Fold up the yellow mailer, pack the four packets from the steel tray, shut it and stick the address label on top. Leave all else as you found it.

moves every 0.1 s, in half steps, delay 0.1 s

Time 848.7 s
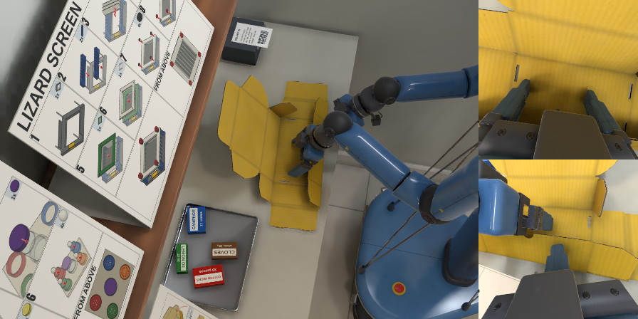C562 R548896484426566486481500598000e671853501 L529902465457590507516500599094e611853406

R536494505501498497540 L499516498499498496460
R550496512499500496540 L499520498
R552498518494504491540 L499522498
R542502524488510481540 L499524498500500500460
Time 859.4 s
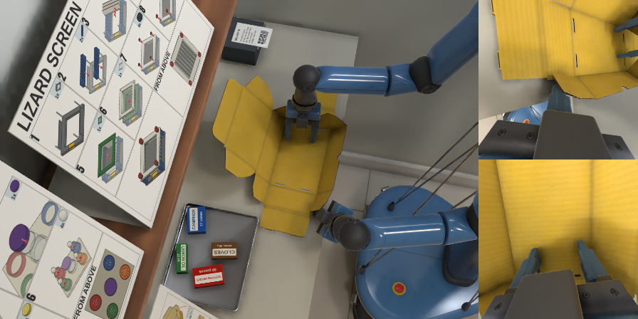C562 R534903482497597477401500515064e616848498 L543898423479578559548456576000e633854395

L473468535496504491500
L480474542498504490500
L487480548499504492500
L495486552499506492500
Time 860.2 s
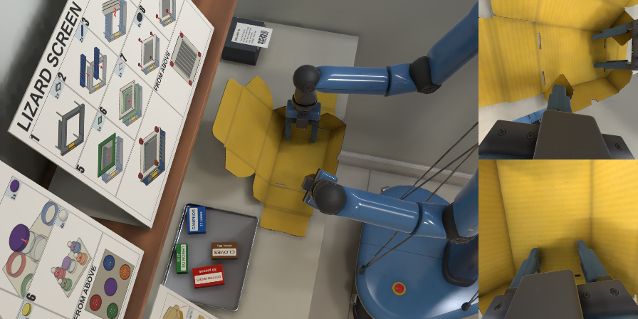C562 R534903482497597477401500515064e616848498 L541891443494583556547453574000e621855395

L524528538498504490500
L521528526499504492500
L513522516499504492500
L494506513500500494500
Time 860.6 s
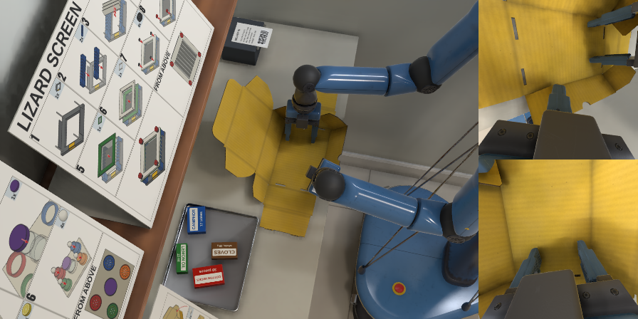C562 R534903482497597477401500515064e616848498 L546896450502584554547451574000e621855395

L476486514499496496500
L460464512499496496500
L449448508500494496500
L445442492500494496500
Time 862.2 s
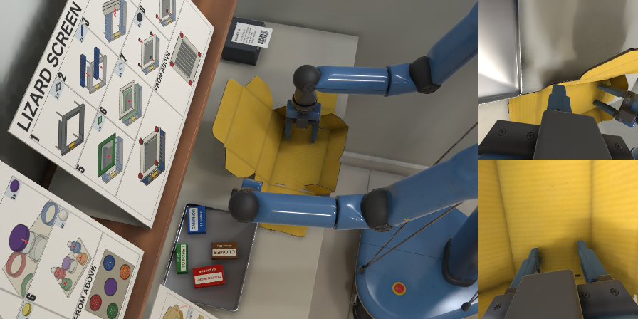C562 R534903482497597477401500515064e616848498 L494891434510584553526446580000e565834398

L485552532
L503544529498500501500
L511532522
L507518512
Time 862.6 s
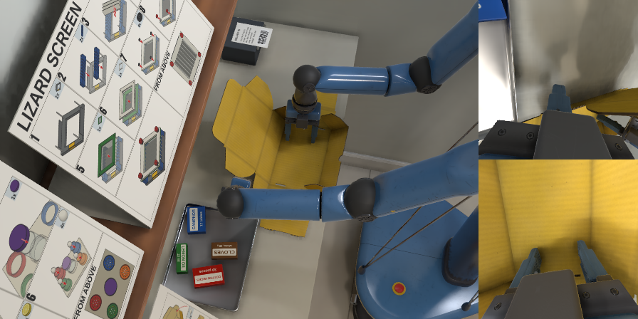C562 R534903482497597477401500515064e616848498 L492900440510585552526447581000e563832401

hold
hold
hold
hold
L504504488
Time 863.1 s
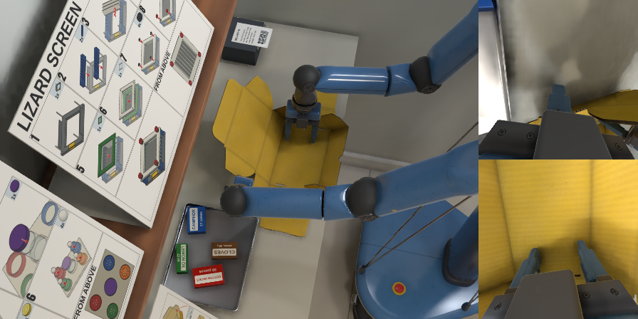C562 R534903482497597477401500515064e616848498 L493901441510585552526447581000e564832401

L511504474499500503500
L525500471500500504500
L537496474500500504500
L543488485500500504500
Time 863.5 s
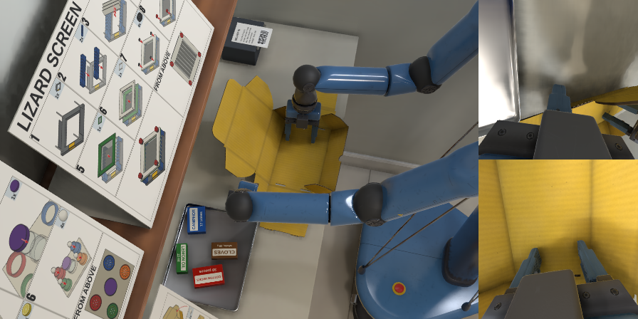C562 R534903482497597477401500515064e616848498 L498900436507585552528448581000e573840398

L547480494500500504500
L543476506500500504500
L542476518500500504500
L539480527500500504500
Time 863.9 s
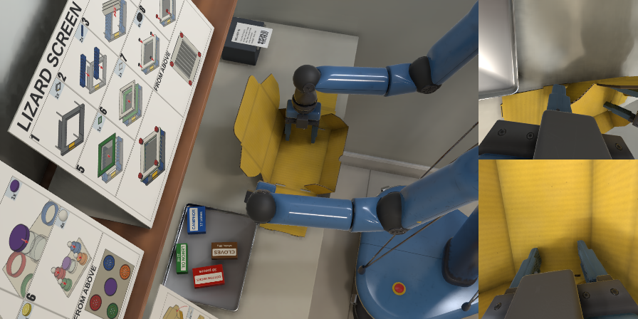C562 R534903482497597477401500515064e615848498 L508895435503586552530450581000e587847398

L534486536500500504500
L527492545500500504500
L519496553500500506500
L509504555500500506500
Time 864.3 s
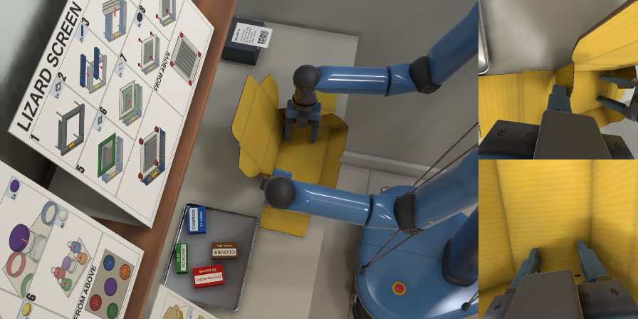C562 R534903482497597477401500515064e615848498 L516892444499586551531452582000e595850400

L503512555500500506500
L494520554500500506500
L483526550500500504500
L480526536500500504500
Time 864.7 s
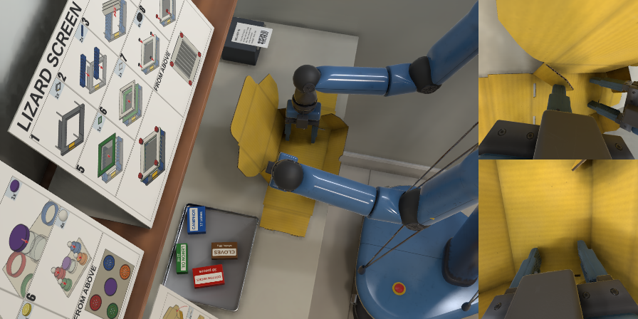C562 R534903482497597477401500515064e615848498 L517894456494586551534454582000e595850403

L486520523
L504504509499500503500
L523484499496500501500
L534460488493498499500
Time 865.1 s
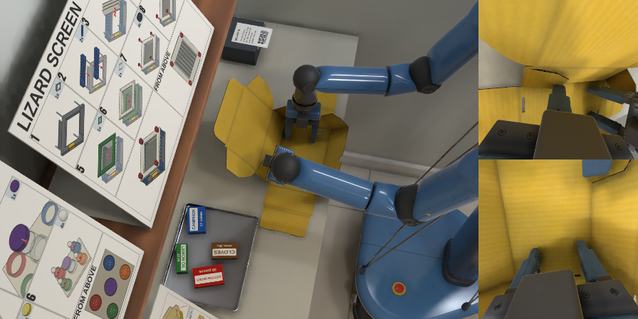C562 R534903482497597477401500515064e616848498 L517896460492586550535456582000e597850404

L537444479488498498500
L522440463484498498500
L504448445483496496500
L491468419481496495500
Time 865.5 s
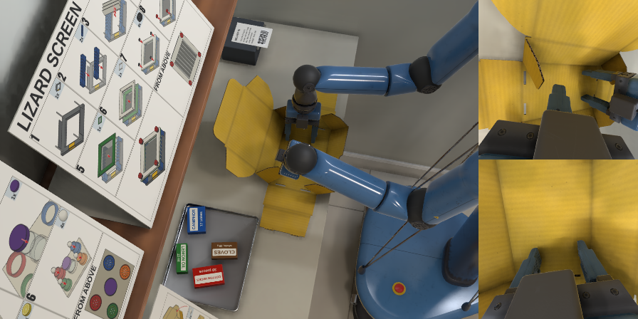C562 R534903482497597477401500515064e615848498 L524884453491591541533464587000e600852402

L484488396479496496500
L482502386476498495500
L480512385474498495500
L479536394474496495500
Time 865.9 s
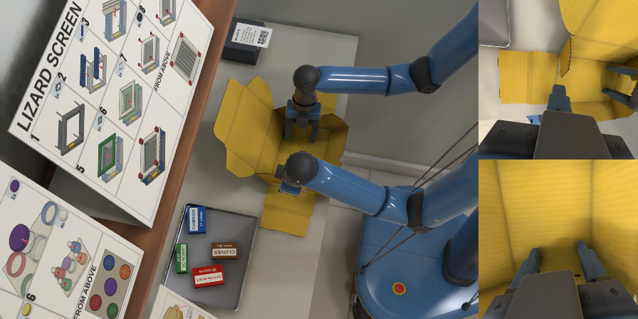C562 R534903482497597477401500515064e616848498 L521881430493596526530477593000e598851399

L477558406474496493500
L477570423474498495500
L480568439478500498500
L484556455484500498500
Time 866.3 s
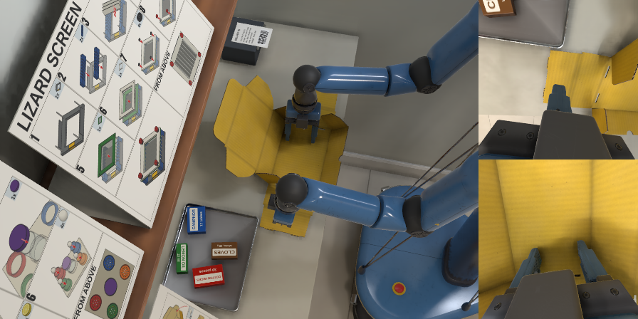C562 R534903482497597477401500515064e616848498 L517893412496600508528493596000e597851397

L488538470488498498500
L492520486
L494508496
hold
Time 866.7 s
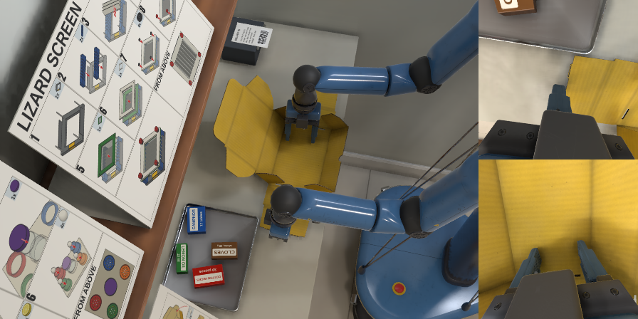C562 R534903482497597477401500515064e616848498 L516900406496600501527500596000e596851397

hold
L495518504
L497532508
L497524508
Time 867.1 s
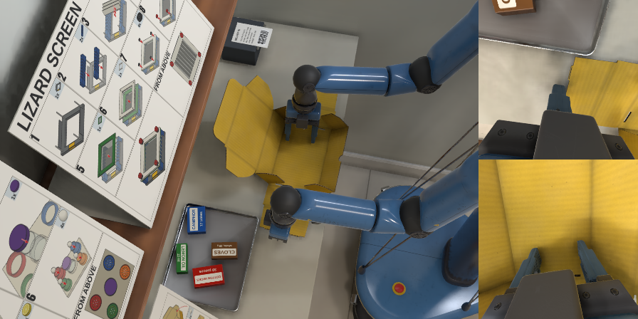C562 R534903482497597477401500515064e616848498 L516903407496600501527500596000e596851397

L497510508
L497504510
L499502509
L498494505500502500500
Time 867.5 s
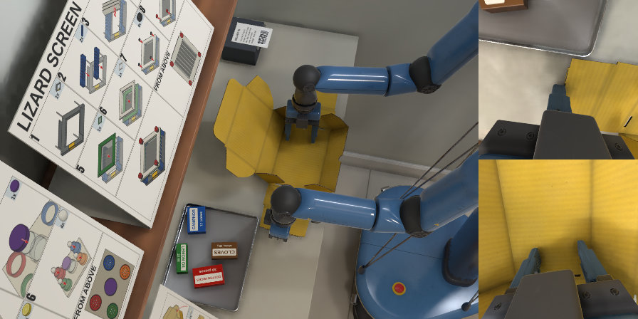C562 R534903482497597477401500515064e615848498 L516904408496600501527500596000e597851398

L498486505
L499478509504500499500
L501472513507500497500
L503468518509500496500
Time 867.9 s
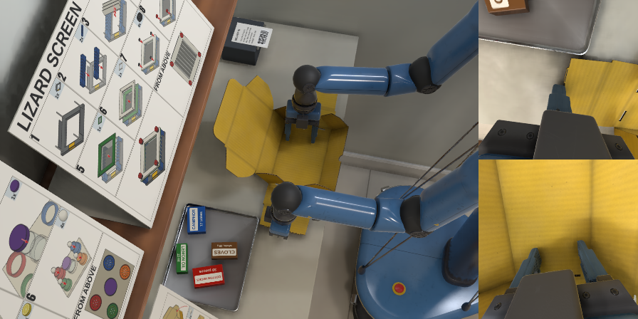C562 R534903482497597477401500515064e616848498 L516899409496600503527498596000e596851398

L503470523511502496500
L505474528513502495500
L506480530515500494500
L504488531517500493500
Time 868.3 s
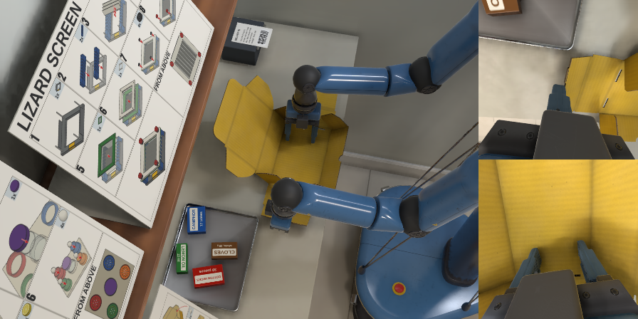C562 R534903482497597477401500515064e615848498 L518892413499599512527489596000e595850398

L502498532521502494500
L497510536525502492500
L493518537527500491500
L488528529523500493500
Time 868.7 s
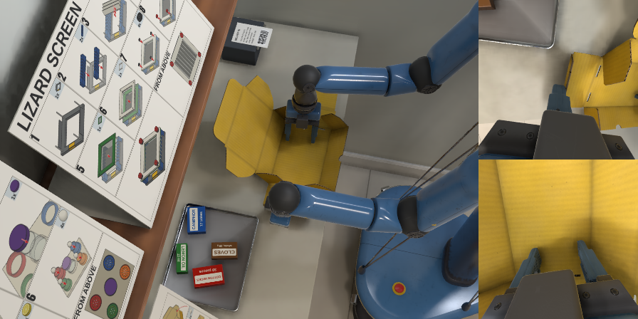C562 R534903482497597477401500515064e615848498 L518893420504596528526471592000e593850397

L482534520519500494500
L480536515
L481530512504500499500
L488500513506500500500
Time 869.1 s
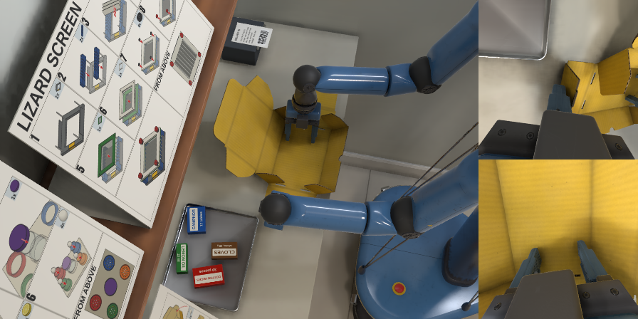C562 R534903482497597477401500515064e615848498 L515899423507593537525463589000e590848397

L497468519508500499500
L503452533
L507448549
L511458565
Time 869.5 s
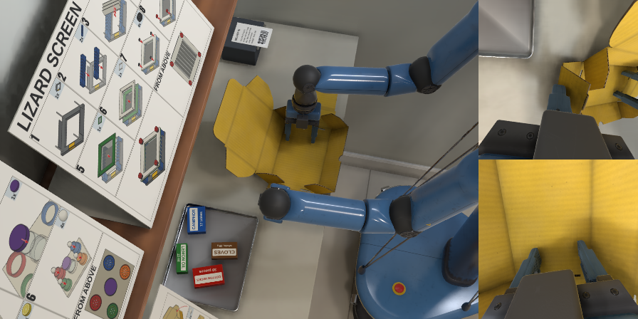C562 R534903482497597477401500515064e615848498 L516890429508591540525460588000e590848398

L511472565
L498496516
L481520458500500500530
L473544427501498504500
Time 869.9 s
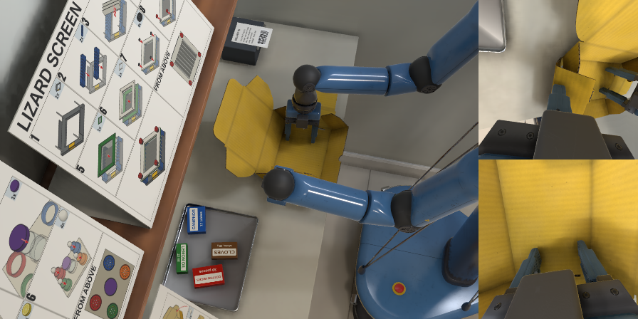C562 R534903482496597477401500515064e615848498 L517887432508591540526460588000e590848399

R503524497499500498530 L472562421501496508540
R506510498500502500500 L478562435496496510500
R507490497502506499500 L485546458489496511500
R512458497504510499500 L492524480490498508500
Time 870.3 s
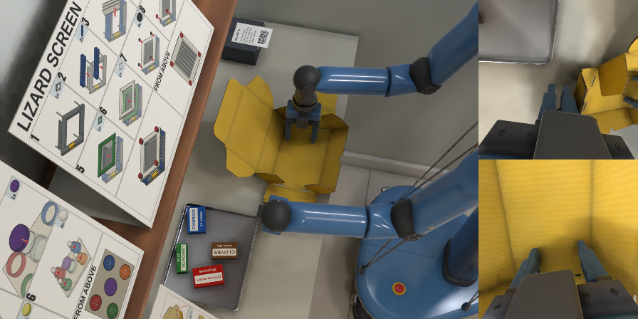C562 R535902482497598479401501517064e617849498 L512899419501593538526463589026e592849395

R513426499506514500500
R521416509511514500500 L503500497498500501500
R527420519516512502500
R535440538523508504500
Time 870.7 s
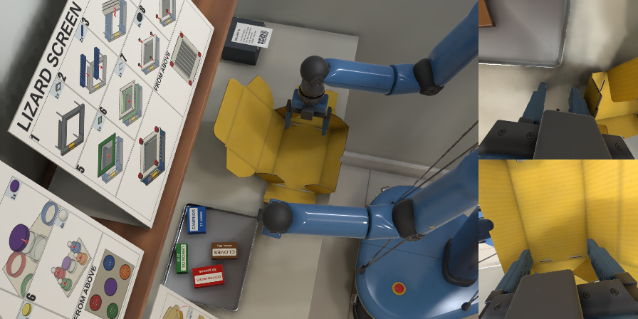C562 R539885484494599487403498526094e619850497 L512900417499593536526466590040e592849395

R538464551527504504500
R530488548520502503500 L501500502
R519504536511500500500
R508508520
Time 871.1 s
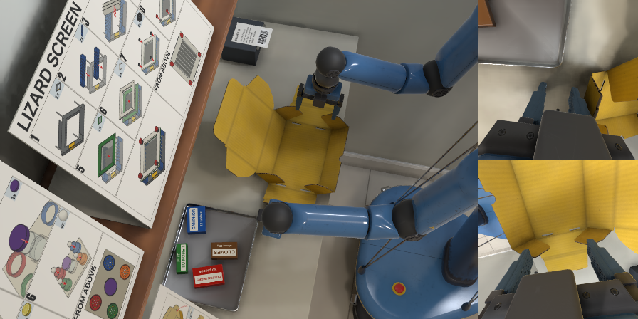C562 R546881493492600502404492527094e624851497 L512900418499593536526466590040e592849395

hold
hold
hold
hold
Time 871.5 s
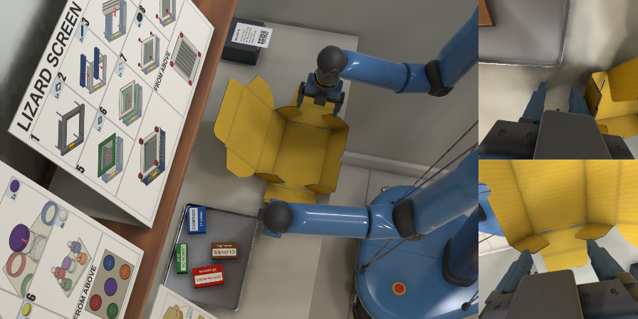C562 R546881494492600503404492527094e625851497 L512900418499593536526466590040e592849395

hold
R504500499 L504498500
R503500497
hold
L502500499
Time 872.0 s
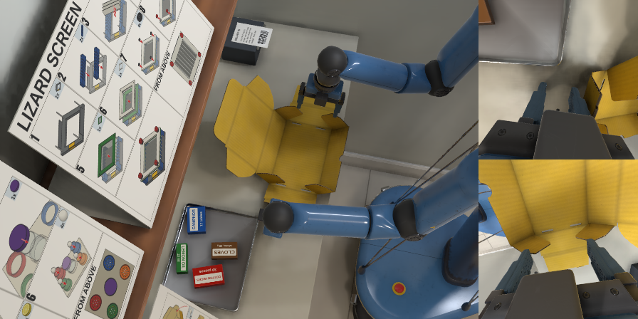C562 R546881494492600503404492527094e625852497 L513900418499593536526466590040e593850395

hold
L500500500
R503504501
R503516501
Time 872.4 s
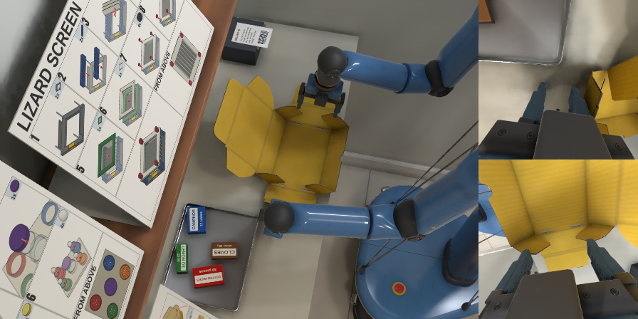C562 R546881494492600503404492527094e625852497 L513900418499593536526466590040e593850395

R503520501501500502500
R501518502501500504500
R494514502501500504500
R484516504501500504500
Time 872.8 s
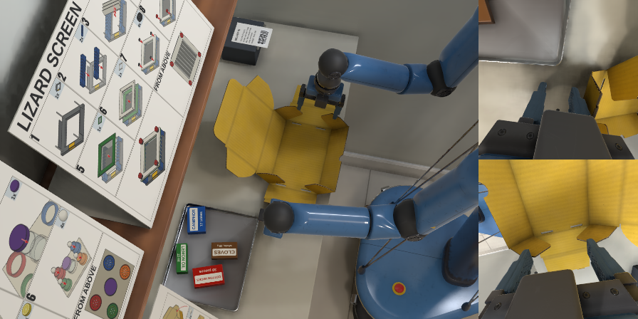C562 R546884494491600503404490527094e626852497 L513900418499593536526466590040e593850395

R473520509
R470524510501500504500
R477526507500500500500
R491526504497500493500
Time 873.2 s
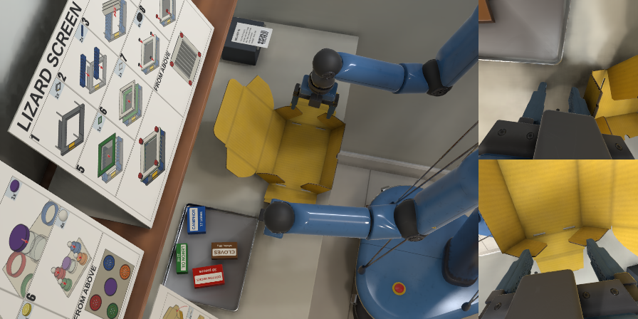C562 R540885496490599503404490527093e621850498 L513900418499593536526466590040e593850395

R500524500497500493480
R506522493
R509524490501500502462
R509526490
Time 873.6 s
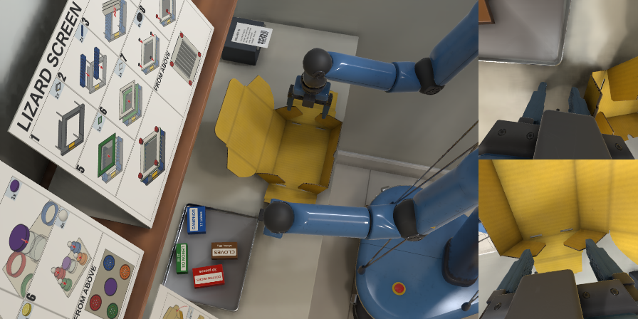C562 R540887495495600502404495526075e619850497 L513900418499593536526466590040e593850395

R507526491501500502473
R507524491500500500500
R506524493498500494486
R509528496497500488500
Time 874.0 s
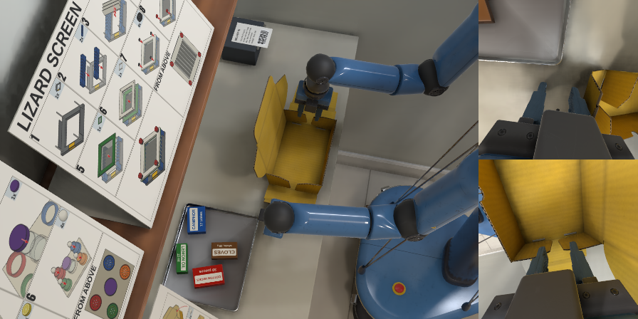C562 R540890493494600502404494526031e621850497 L513900418499593536526466590040e593850395

R506522500497502488500
R506520500
R506520500499500496500
hold
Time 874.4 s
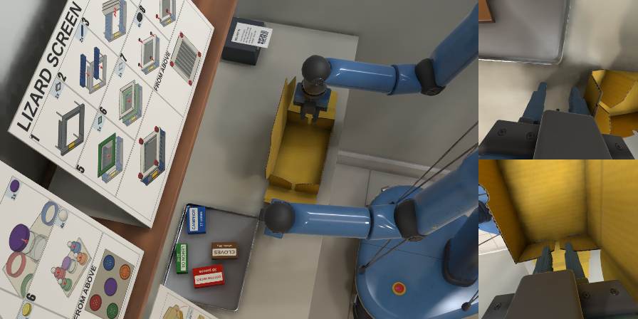C562 R541890493499600501404499527024e619850497 L513900417499593536526466590040e593850395

hold
L504488509512498502500
L507472519524494505500
L509462529523492510500
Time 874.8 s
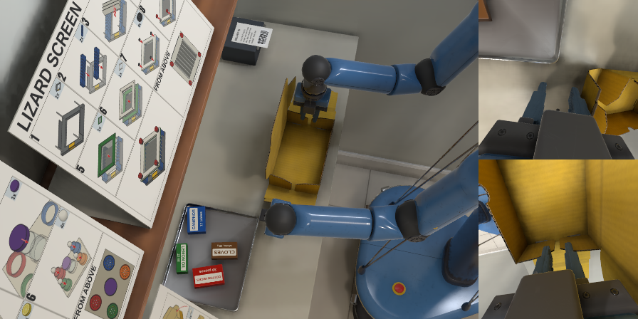C562 R541890493499600500404499527024e619850497 L514897419496590544525458587040e596851394

L511460539519492514500
L512462547518490517500
L514466550518488519500
L516472556516486519500
